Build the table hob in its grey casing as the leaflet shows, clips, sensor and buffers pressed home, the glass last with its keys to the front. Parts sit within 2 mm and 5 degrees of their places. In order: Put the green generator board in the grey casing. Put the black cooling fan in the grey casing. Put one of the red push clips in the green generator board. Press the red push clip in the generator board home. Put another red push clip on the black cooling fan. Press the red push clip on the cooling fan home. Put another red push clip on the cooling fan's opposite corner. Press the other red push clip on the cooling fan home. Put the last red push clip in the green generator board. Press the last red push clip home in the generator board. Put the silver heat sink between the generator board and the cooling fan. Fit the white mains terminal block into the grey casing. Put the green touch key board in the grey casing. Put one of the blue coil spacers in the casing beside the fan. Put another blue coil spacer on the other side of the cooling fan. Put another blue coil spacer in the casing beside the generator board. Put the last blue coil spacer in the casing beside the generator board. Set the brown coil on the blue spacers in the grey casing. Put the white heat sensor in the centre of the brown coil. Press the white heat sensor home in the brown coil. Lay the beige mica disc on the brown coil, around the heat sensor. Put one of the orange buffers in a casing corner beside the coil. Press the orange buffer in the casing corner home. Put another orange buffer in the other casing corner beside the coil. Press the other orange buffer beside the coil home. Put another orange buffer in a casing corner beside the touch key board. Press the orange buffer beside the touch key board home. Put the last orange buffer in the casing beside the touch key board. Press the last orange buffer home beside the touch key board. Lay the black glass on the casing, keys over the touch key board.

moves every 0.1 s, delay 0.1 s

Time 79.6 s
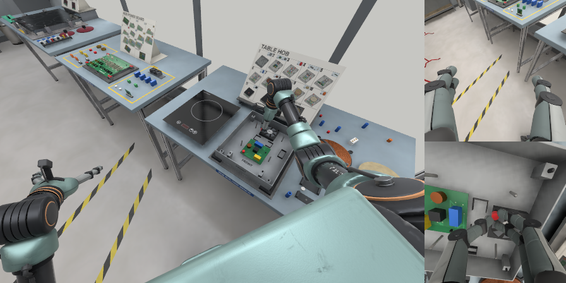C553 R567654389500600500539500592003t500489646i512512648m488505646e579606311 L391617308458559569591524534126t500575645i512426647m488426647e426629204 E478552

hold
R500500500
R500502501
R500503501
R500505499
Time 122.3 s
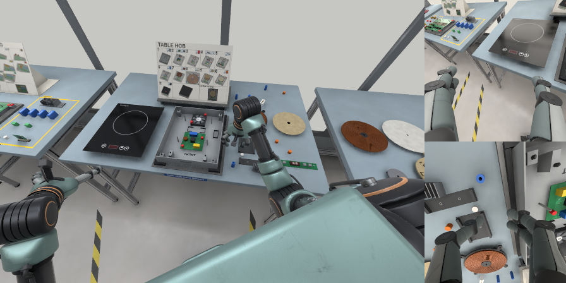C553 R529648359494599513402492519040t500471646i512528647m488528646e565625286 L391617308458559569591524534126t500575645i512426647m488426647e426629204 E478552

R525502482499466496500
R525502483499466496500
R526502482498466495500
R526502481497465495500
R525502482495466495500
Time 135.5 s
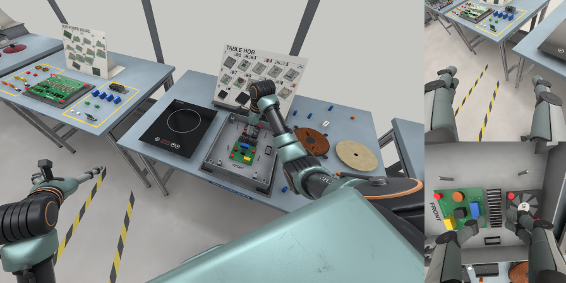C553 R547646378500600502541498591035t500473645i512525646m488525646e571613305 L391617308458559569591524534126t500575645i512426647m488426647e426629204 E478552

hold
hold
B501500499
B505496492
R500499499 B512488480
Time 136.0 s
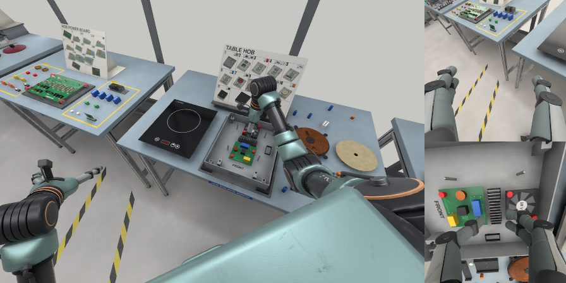C552 R547644378500600502541498591035t500473645i512525646m488525646e571613307 L391617309458559569591524534126t500575645i512426647m488426647e427629205 E478552

B521480466
R504502504499500501500 B529472453
B535465441
B539460432
R502501500 B541458429
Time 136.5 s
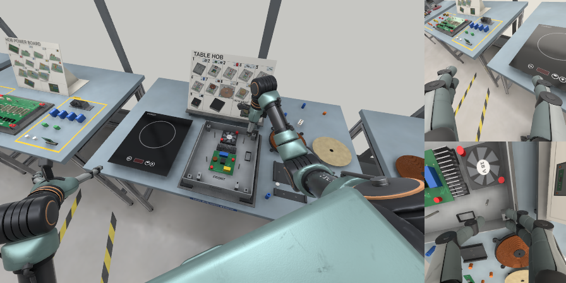C553 R548645378500600501541499591035t500473645i512525646m488525646e572612306 L391618308458559569591524534126t500575645i512426647m488426647e427629204 E478552

B542456427
B542457428
B538461433
B534465440
B528472451
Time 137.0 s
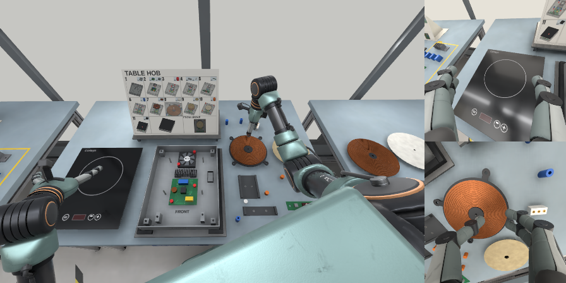C553 R547645377499600501541499591035t500473645i512525646m488525646e571612304 L391617308458559569591524534126t500575645i512426647m488426647e426629202 E478552

B521480464
B512488479
hold
hold
hold
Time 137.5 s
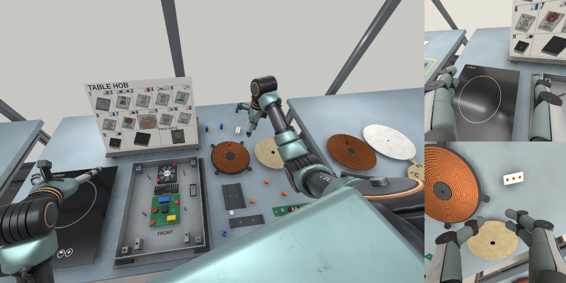C553 R547644377499600501541499591035t500473645i512525646m488525646e571613305 L391617308458559569591524534126t500575645i512426647m488426647e426629203 E478552

hold
hold
hold
hold
hold
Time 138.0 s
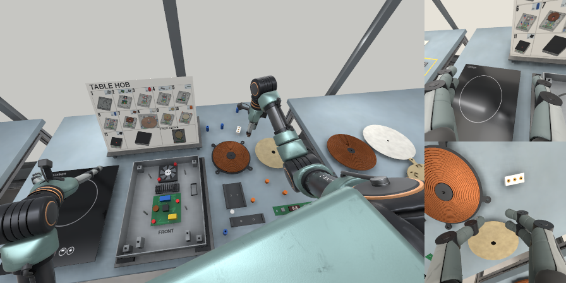C553 R547645378499600501541499591035t500473645i512525646m488525646e571612305 L391617308458559569591524534126t500575645i512426647m488426647e426629203 E478552

hold
hold
R496502507500498500500t500494500i500507500m500507500
R491505515500496500500t500490500i500510500m500510500
R486508522500495500500
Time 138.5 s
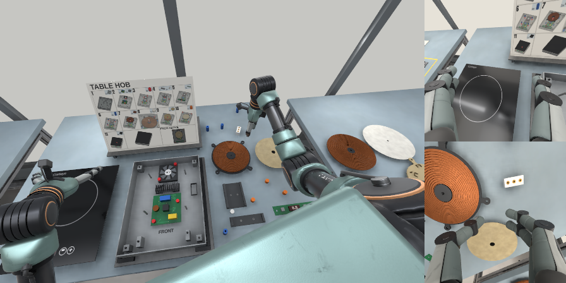C553 R545646381499600501539499592044t500469645i512530646m488530646e567612308 L391617308458559569591524534126t500575645i512426647m488426647e426629204 E478552

R483509526499494500500
R483510527500494499500
R485510524500494499500
R490510516
R495510509501498500500
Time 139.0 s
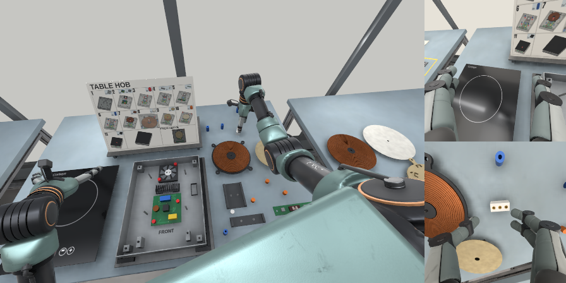C553 R538652394500600499529501596054t500463645i512535646m488535646e555603317 L391617308458559569591524534126t500575645i512426647m488426647e427629204 E478552

R498506503
hold
hold
R500499499
R500501500
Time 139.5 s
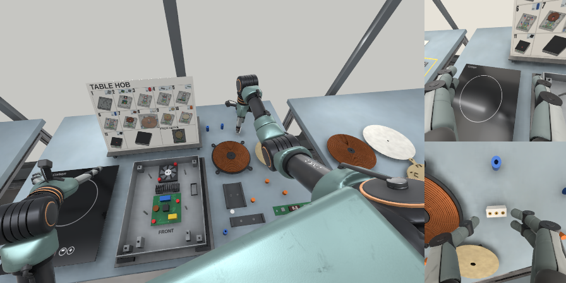C553 R537654395500600500529500596055t500463645i512535646m488535646e554603318 L391617308458559569591524534126t500575645i512426647m488426647e427629204 E478552

R501508500
R501515500500499500500
R501519499
R501517500
R501510500
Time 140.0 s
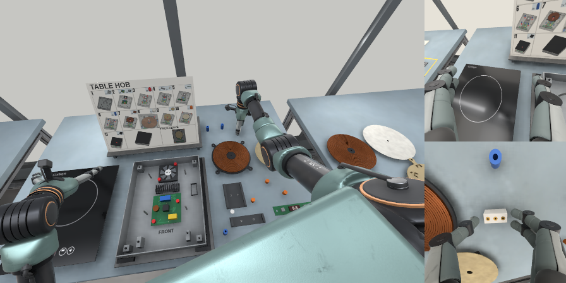C553 R537662396500600500528500596055t500463645i512535646m488535646e553603318 L391617308458559569591524534126t500575645i512426647m488426647e427629204 E478552

hold
hold
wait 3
Rt500505500i500495500m500496500
hold
Rm500496500
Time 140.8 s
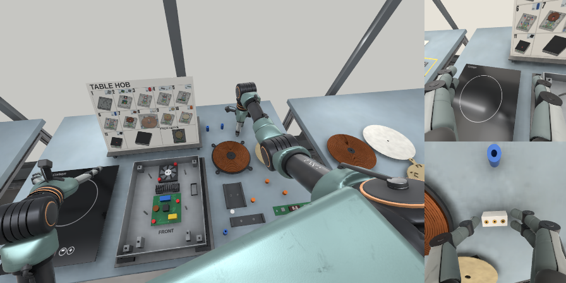C553 R537662396500600500528500596049t500466645i512532646m488533646e553603318 L391617308458559569591524534126t500575645i512426647m488426647e427629204 E478552

Rt500504500i500495500m500496500
Rt500504500i500495500m500496500
Rt500504500i500495500m500496500
Rt500499500i500500501m500496500
Rt500499500i500501500m500496500
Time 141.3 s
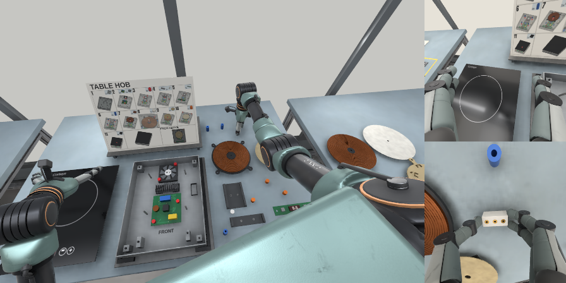C553 R538662396500600500528500596042t500470645i512528647m488529646e553603318 L391617308458559569591524534126t500575645i512426647m488426647e427629204 E478552

Rt500504499i500497499m500498500
Rt500512498i500492498m500495499
Rt500518496i500487497m500491498
Rt500517495i500487497m500489497
R500493499t500517495i500486497m500487497
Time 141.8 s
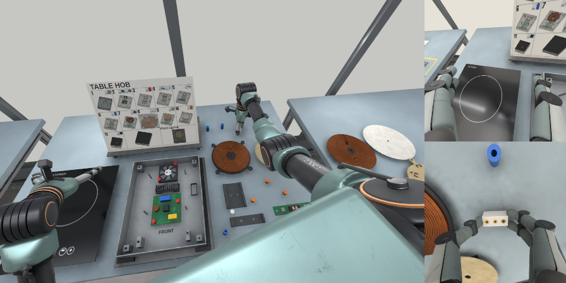C553 R538662396500600500528500596039t500472645i512527646m488528646e553603318 L391617308458559569591524534126t500575645i512426647m488426647e427629204 E478552

R500481499t500516495
R500469499
R501462498i500486496
R501462498
R500469499
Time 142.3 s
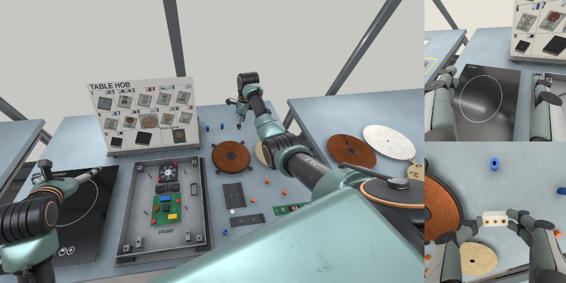C553 R538647396500600500528500596038t500472645i512527647m488527646e555602319 L391617308458559569591524534126t500575645i512426647m488426647e427629204 E478552

R500479499
R500489499
hold
hold
hold
B498501500
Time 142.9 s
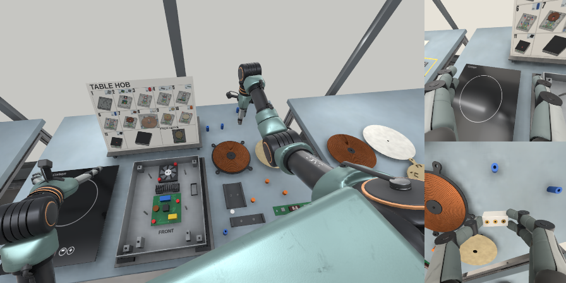C553 R538642396500600500528500596038t500472645i512527647m488527646e555600320 L391617308458559569591524534126t500575645i512426647m488426647e427629204 E478552

B491506500
B482513500
B472520500
B463525500
B457530500
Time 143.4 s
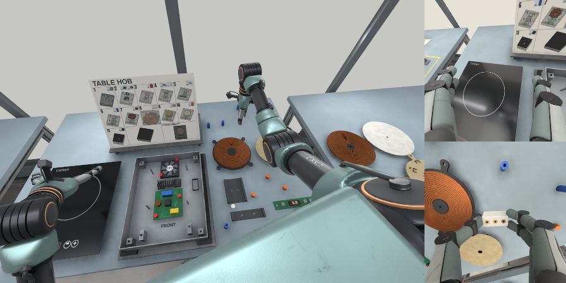C553 R537642395500600499528501596038t500472645i512527647m488527646e554601315 L391617307458559569591524534126t500575645i512426647m488426647e425629198 E478552

B451534500
B447536500
B447537500
B448537500
B448536500
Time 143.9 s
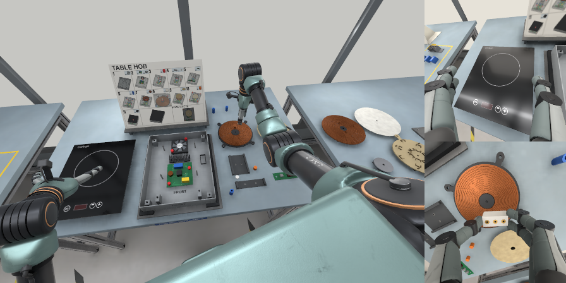C553 R538642396500600500528500596038t500472645i512527647m488527646e554600316 L391617308458559569591524534126t500575645i512426647m488426647e426629200 E478552

B452532500
B457529500
B465525500
B474519500
B483512500
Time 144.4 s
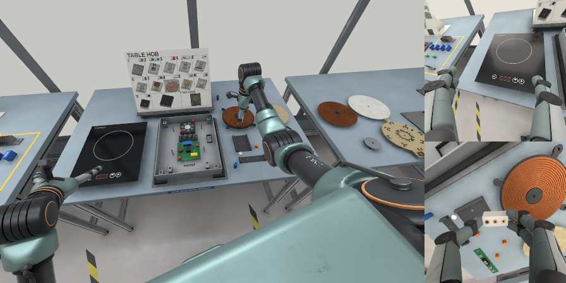C552 R537641397500600500528500596038t500472645i512527647m488527646e554600321 L391617309458559570591524534126t500575645i512426647m488426647e426629205 E478552

B491506500
hold
hold
hold
hold
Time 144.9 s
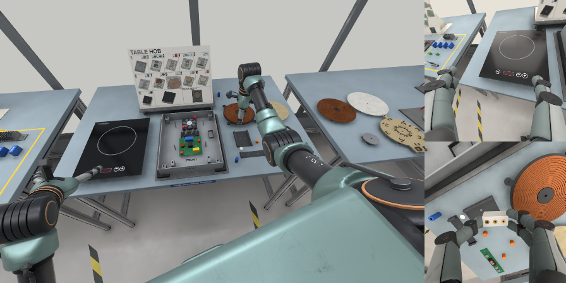C553 R537642396500600500528500596038t500472645i512527647m488527646e554600319 L391617308458559569591524534126t500575645i512426647m488426647e426629203 E478552

hold
hold
hold
hold
hold
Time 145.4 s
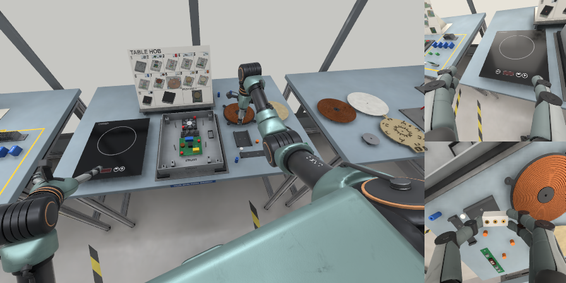C553 R538642396500600500528500596038t500472645i512527647m488527646e555600320 L391617308458559569591524534126t500575645i512426647m488426647e427629204 E478552

R490499497500497500500
R479498494500493500500
R468498492500490500500
R460498492500488500500
R455499491500486500500
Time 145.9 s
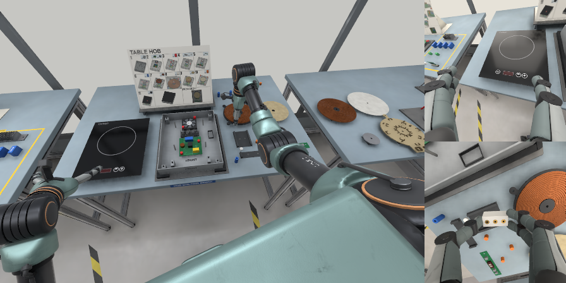C553 R527642394500600500517500599038t500472645i512527647m488527646e546601319 L391617308458559569591524534126t500575645i512426647m488426647e426629204 E478552

R453500490501485500500
R453502490501486500500
R456507491500487500500
R470517493500491500500
R484526496500495500500
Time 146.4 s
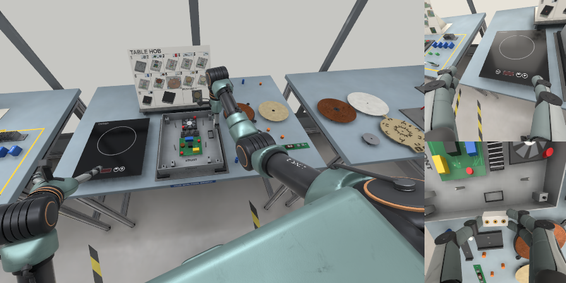C553 R503645390500600500491500600038t500472645i512527647m488527646e531599316 L391617308458559569591524534126t500575645i512426647m488426647e427629204 E478552

R495527498500498501500
R500520499
R502510499
R501502499
hold
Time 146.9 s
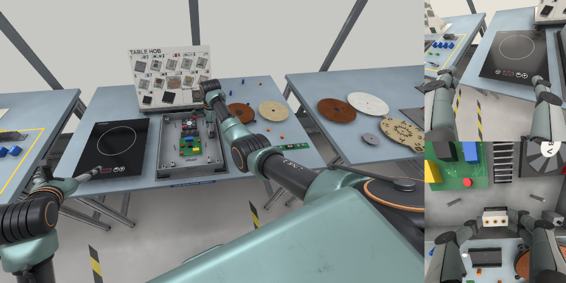C553 R500655389500600500488500599038t500472645i512527647m488527646e531600315 L391617308458559569591524534126t500575645i512426647m488426647e427629204 E478552

hold
R501501499501499500500
R502502500
R501503500
R501504499
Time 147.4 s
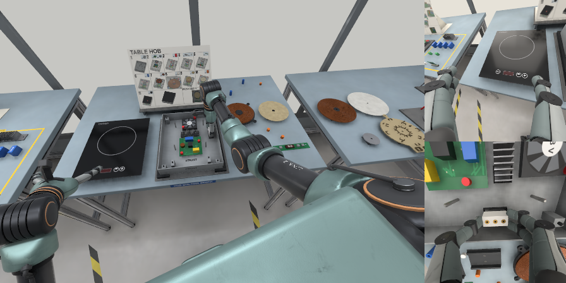C553 R500657390500600501487499599038t500472645i512527647m488527646e531600315 L391617308458559569591524534126t500575645i512426647m488426647e427629204 E478552

R501505498
R501505499
R501505499
R501504499
hold
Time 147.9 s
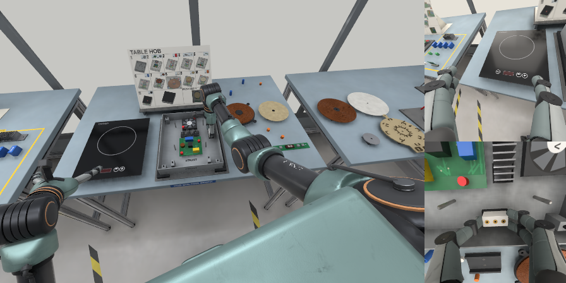C553 R500660389500600501487499599038t500472645i512527646m488527646e531600315 L391617308458559569591524534126t500575645i512426647m488426647e427629204 E478552

hold
Rt500520494i500483496m500483495
R501500499t500532486i500473491m500474490
R501502499t500539480i500467487m500468487
R501505499m500468487
R501507499t500539480m500468487
R501509499i500467487
